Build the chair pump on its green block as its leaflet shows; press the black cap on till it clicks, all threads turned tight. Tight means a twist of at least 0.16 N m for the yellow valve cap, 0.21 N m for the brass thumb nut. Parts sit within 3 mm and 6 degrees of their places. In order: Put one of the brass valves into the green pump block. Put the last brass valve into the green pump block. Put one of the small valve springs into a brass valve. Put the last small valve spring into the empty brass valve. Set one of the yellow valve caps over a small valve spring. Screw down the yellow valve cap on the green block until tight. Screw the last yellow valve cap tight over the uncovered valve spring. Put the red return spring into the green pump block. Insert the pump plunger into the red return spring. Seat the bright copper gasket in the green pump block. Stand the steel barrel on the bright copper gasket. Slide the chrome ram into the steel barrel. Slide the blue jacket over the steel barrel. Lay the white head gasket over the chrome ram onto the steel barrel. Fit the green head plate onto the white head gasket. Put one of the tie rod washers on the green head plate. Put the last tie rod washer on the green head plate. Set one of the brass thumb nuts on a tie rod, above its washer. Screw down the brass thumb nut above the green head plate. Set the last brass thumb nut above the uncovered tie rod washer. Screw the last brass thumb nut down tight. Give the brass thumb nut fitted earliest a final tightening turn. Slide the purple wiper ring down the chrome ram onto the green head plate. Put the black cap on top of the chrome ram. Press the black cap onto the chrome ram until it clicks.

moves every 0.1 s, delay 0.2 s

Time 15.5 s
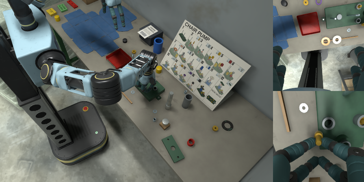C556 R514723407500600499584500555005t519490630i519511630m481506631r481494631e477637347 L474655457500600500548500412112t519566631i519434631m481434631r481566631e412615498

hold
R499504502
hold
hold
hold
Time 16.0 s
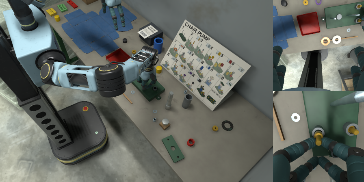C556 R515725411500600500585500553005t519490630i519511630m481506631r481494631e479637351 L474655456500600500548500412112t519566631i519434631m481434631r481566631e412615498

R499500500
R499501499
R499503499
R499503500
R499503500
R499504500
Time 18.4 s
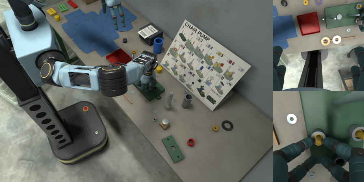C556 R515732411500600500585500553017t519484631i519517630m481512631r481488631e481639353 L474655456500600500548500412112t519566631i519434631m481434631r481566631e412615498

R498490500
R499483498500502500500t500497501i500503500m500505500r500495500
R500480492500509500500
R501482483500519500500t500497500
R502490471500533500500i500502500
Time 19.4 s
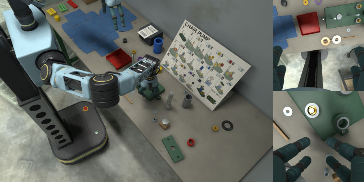C556 R516726397500600501600500500025t519480631i519520631m481521631r481479631e475638342 L474655456500600500548500412112t519566631i519434631m481434631r481566631e412615498

R504506460499558500500
R504507460499558500500e485516477
R504509460499556500500e485518478
R503512461499553500500e486519480
R502516466499546500500e490516486
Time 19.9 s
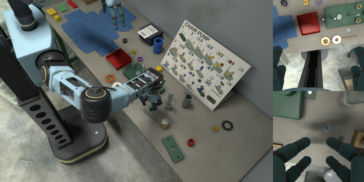C556 R519729378500600501562501421025t519479631i519520631m481521631r481479631e467645330 L474655456500600500548500412112t519566631i519434631m481434631r481566631e412615498

R502519473499538500500e494510492
R501518483499526499500
R499516491499516499500
R498510496499508499500
hold
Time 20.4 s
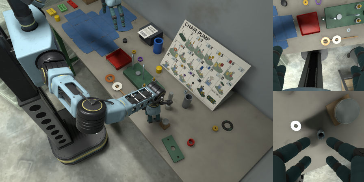C556 R520735368500600500517500401025t519479631i519520631m481521631r481479631e464649326 L474655456500600500548500412112t519566631i519434631m481434631r481566631e412616498

R499500500500501500500
hold
hold
R498499500
hold
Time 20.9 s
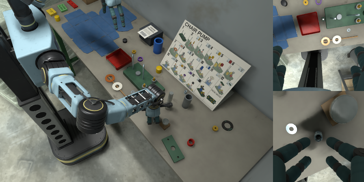C556 R520737368500600500512500401025t519479631i519520631m481521631r481479631e464650326 L474655456500600500548500412112t519566631i519434631m481434631r481566631e412616498

R498500500
R498505500
R498511500t500503500i500497500m500497500r500503500
R498515500t500503499i500494498m500494498r500506498
R498515500t500504500i500495500m500495500r500505500
R498510500t500504500i500495500m500495500r500505500
Rt500503501r500504501
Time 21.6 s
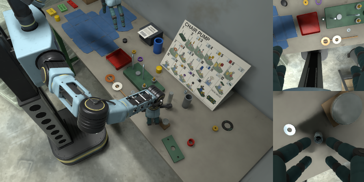C556 R520740368500600500512500401021t519481631i519518631m481519631r481481631e465650327 L474655456500600500548500412112t519566631i519434631m481434631r481566631e412616498

Rt500504500i500496500m500496500r500505500
R499499500t500499500i500500501m500495500r500505500
Rt500499500m500495500r500506500
Rm500495500r500505500
Ri500500499m500495500r500505500
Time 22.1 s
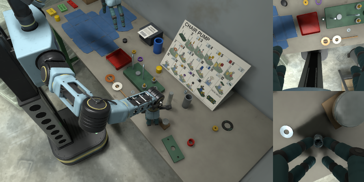C556 R520743368500600500512500401013t519485631i519515631m481513631r481488631e466651328 L474655456500600500548500412112t519566631i519434631m481434631r481566631e412616498

R498499500m500495500r500505500
Ri500498499m500497500r500502500
Rt500505498i500491497m500494497r500507496
Rt500510496i500484494m500488493r500513492
R499497500t500513495i500480492m500483491r500518490
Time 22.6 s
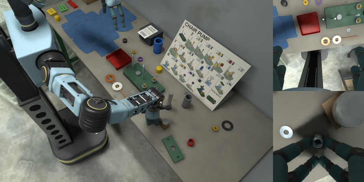C556 R520743368500600500512500401015t519484631i519515631m481507631r481493632e466651328 L474655456500600500548500412112t519566631i519434631m481434631r481566631e412616498

R499489501500498500500i500482492r500516491
R499478505500495500500t500511496
R499465519500488500500
R500457535500482500500
R501456552500475500500
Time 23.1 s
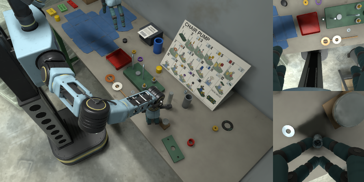C556 R520741368500600500514500401010t519486630i519512631m481506630r481495630e466650327 L474655456500600500548500412112t519566631i519434631m481434631r481566631e412616498

R502462565500470500500
R502469574500467500500
R502476578500466500500
R502481578501467500500
R501486575501470500500
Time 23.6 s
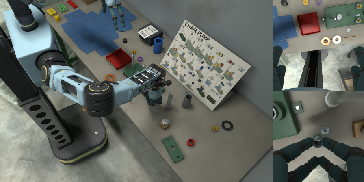C556 R522724391500600499551499414010t519486630i519512631m481506630r481495630e474637343 L474655456500600500548500412112t519566631i519434631m481434631r481566631e412616498

R500495566502475500500
R500504554501481500500
R500512536501487500500
R500515519501492500500
R499511508
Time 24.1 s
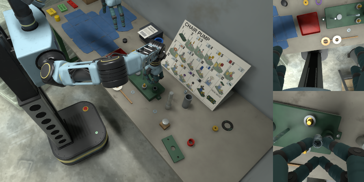C556 R523720417500600499578499437010t519486630i519512631m481506630r481495630e481634360 L474655456500600500548500412112t519566631i519434631m481434631r481566631e412615498

R499506502
hold
hold
hold
hold
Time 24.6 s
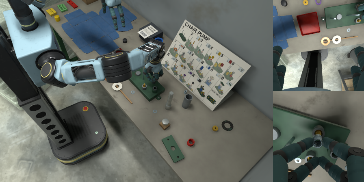C556 R523724422500600500582500443010t519486630i519512631m481506630r481495630e483636365 L474655456500600500548500412112t519566631i519434631m481434631r481566631e412615498

R499501499
R500502499
R499503499
R499503500
R499503500
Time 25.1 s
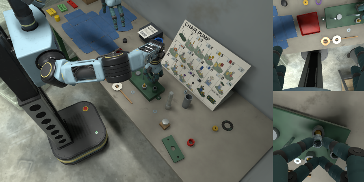C556 R523725422500600500582500443010t519486630i519512631m481506630r481495630e483637365 L474655456500600500548500412112t519566631i519434631m481434631r481566631e412616498

R499504500
R499507500
R498510500
R498510500
R498507500
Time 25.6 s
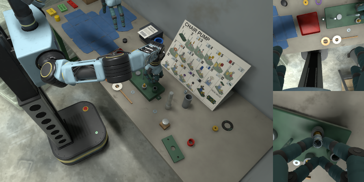C556 R523728422500600500582500443010t519486630i519512631m481506630r481495630e484638365 L474655456500600500548500412112t519566631i519434631m481434631r481566631e412615498

hold
hold
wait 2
R499500501
hold
R499501501
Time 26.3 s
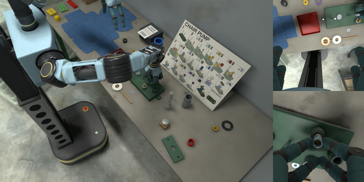C556 R523730421500600500582500443010t519486630i519512631m481506630r481495630e484639366 L474655456500600500548500412112t519566631i519434631m481434631r481566631e412615498

R499502500
R499503500
R499504500
R499504500
R499503500
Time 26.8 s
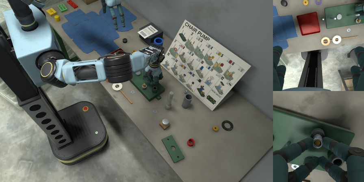C556 R523731422500600500582500443010t519486630i519512631m481506630r481495630e485639366 L474655456500600500548500412112t519566631i519434631m481434631r481566631e412615498

Ri500481492
hold
hold
Rt500505498i500491496m500492496r500508496
Rt500501500i500500499m500501500r500501500
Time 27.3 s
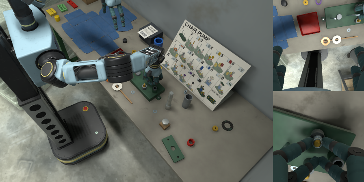C556 R523732422500600500582500443010t519486630i519512631m481506630r481495630e485640366 L474655456500600500548500412112t519566631i519434631m481434631r481566631e412615498

Rt500498500i500502500m500502500r500498500
Rt500496500i500504500m500504500r500496500
Rt500493500i500506500m500510500r500488500
Rt500493500i500506500m500510500r500488500
Rt500498501i500504500
R498499500t500502500m500505500
R498494500
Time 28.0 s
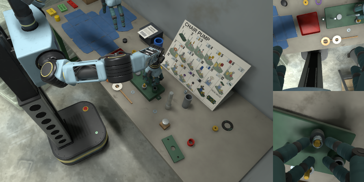C556 R523732422500600500582500443024t519478631i519519631m481516631r481484631e485640366 L474655456500600500548500412112t519566631i519434631m481434631r481566631e412616498

R498486500t500502500
R498472500t500499500i500501500m500502500r500498500
R498456500
R499444501t500499500
R498438501
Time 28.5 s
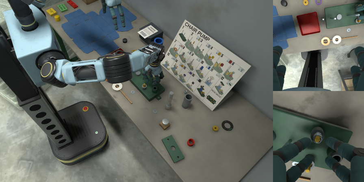C556 R523727421500600500582500443024t519480631i519520631m481520631r481481631e484638365 L474655456500600500548500412112t519566631i519434631m481434631r481566631e412615498

R499440501
R498447501
R499457500
R498469500
R498480500
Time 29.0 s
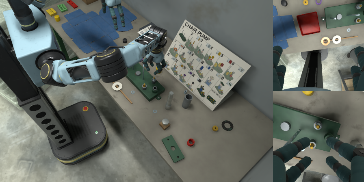C556 R523702422501600500582500442025t519479631i519520631m481521631r481479631e479629361 L474655456500600500548500412112t519566631i519434631m481434631r481566631e412616498

hold
hold
hold
hold
B501497501
B504489502
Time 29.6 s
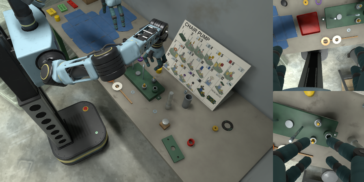C556 R523697421500600500582500443025t519479631i519520631m481521631r481479631e478627361 L474655456500600500548500412112t519566631i519434631m481434631r481566631e412616498

B509478504
B514466507
B517456509
R503501497 B520449511
B522444511
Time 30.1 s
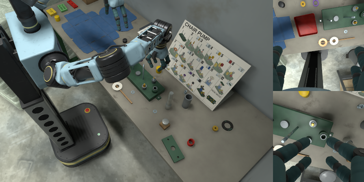C556 R529697418501600500583499443025t519479631i519520631m481521631r481479631e485628357 L479655453500600500549499413112t519566631i519434631m481434631r481566631e418616493

B523443512
B522444511
B520449510
B518455509
B514464508
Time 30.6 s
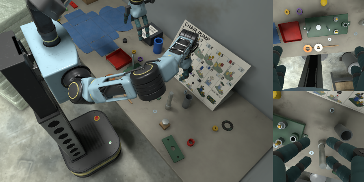C556 R554697404500600500585500447025t519479631i519520631m481521631r481479631e511627342 L503655436500600500553500415112t519566631i519434631m481434631r481566631e438616475

B510475505
B505487503
hold
hold
hold
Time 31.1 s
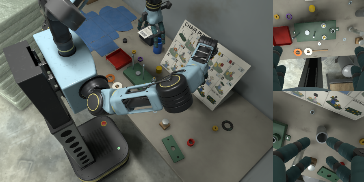C556 R569697397500600500586500449025t519479631i519520631m481521631r481479631e527627334 L517655428499600500555500416112t519566631i519434631m481434631r481566631e451615466

hold
hold
hold
hold
hold
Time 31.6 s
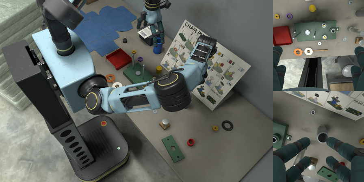C556 R568697397500600500586500449025t519479631i519520631m481521631r481479631e527627334 L516655428500600500555500416112t519566631i519434631m481434631r481566631e451616465

hold
L498500502499500500500
L499500508498499500500
L499499517495498500500
L498499528493496499500e495510527
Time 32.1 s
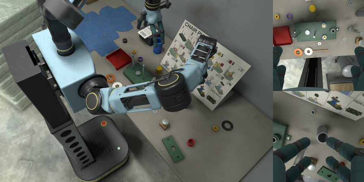C556 R568697398500600500586500449025t519479631i519520631m481521631r481479631e527627334 L516655428500600500555500416112t519566631i519434631m481434631r481566631e451616465

L497500539490494499500e493515537
L496503550488493498500e489521546
L494507561486491498500e483526552
L490512571485489498500e476533557
L484518580485486498500e468539559
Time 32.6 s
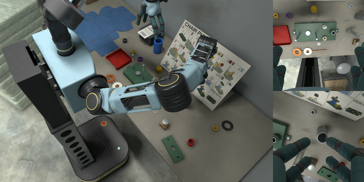C556 R568697397500600500586500449025t519479631i519520631m481521631r481479631e527627334 L516655440501599489559491420112t519566631i519434631m481434631r481566631e448619477

L477525588485483498500e457546559
L468533594486480498500e448550555
L458540597487478498500e439553549
L446546598490475499500e430554540
L434551596492473500500e421551529
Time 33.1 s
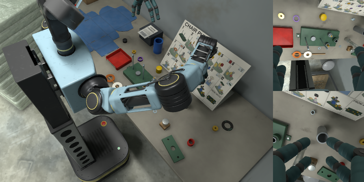C556 R568697398500600500586500449025t519479631i519520631m481521631r481479631e527628334 L509664476510594467575471441112t519566631i519434631m481434631r481566631e428640506

L422554592496472502500e414545516
L411554585499471504500e412539504
L401551575502471506500e412529492
L394545564504471509500
L390538553507472511500
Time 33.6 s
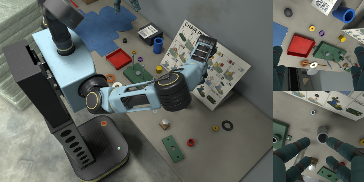C556 R568697398500600500586500449025t519479631i519520631m481521631r481479631e527627334 L484684512523590464590466473112t519566631i519434631m481434631r481566631e400656513

L390529542508474513500
Re501500503 L393520532510476514500e436492461
L399511522510479515500e446485460
L408504515510482516500e455480460
L420498508510485515500e466479464
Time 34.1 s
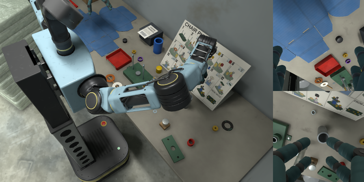C556 R567697398500600500586500449025t519479631i519520631m481521631r481479631e527628334 L440699535522596481597480509112t519566631i519434631m481434631r481566631e366661502

L433494504509487514500e474480468
L448492501507490511500e482481474
L462493500505493509500
L476495499503496506500
hold
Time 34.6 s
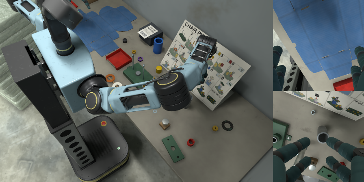C556 R568697398500600500586500449025t519479631i519520631m481521631r481479631e527627334 L407700540505600497596496529112t519566631i519434631m481434631r481566631e351652487

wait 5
L499499498
hold
hold
L500499498
hold
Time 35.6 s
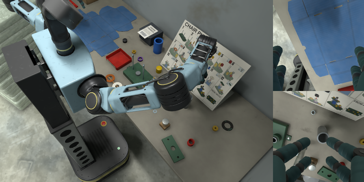C556 R568697398500600500586500449025t519479631i519520631m481521631r481479631e527627334 L401698540500600500595500532112t519566631i519434631m481434631r481566631e349650484

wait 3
R501498496500501500500
R504495491501503499500
R508489483501505499500
R512483474502508498500
R515477464503512498500e489495474
R517472455505515498500e485495467
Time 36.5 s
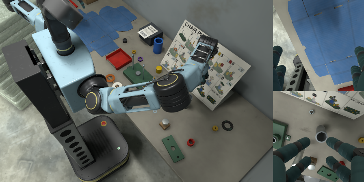C556 R569696396501600500585499447025t519479631i519520631m481521631r481479631e527627332 L401698540500600500595500532112t519566631i519434631m481434631r481566631e349650483

R516470447506518498500e482498461
R514470441508520499500e480504455
R510472437510521501500e478510451
R504477436513521503500e477517450
R498484440515520506500e477526451
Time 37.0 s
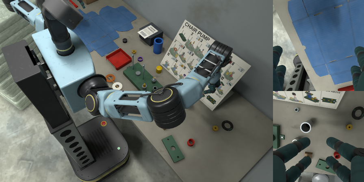C556 R575685378504600507571502430025t519479631i519520631m481521631r481479631e521627318 L401698539500600500595500532112t519566631i519434631m481434631r481566631e349650483

R493492448517519508500e479536454
R488500460519516510500e483544460 L499499499
R485506476521511512500e489553468
R481511495523505514500e496558478
R479511514523499515500e507562491
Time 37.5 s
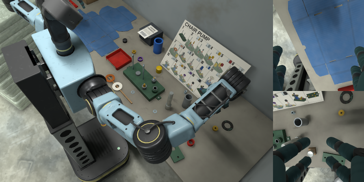C556 R575678355502596529548524416025t519479631i519520631m481521631r481479631e511638297 L401698539500600500595500532112t519566631i519434631m481434631r481566631e349650484

R478510532521493514500e514560504 Le500500499
R478507547518488513500e523556517
R480506558515484510500e530550530
R485508566510481506500e537538542
R491512569504479502500e538526550
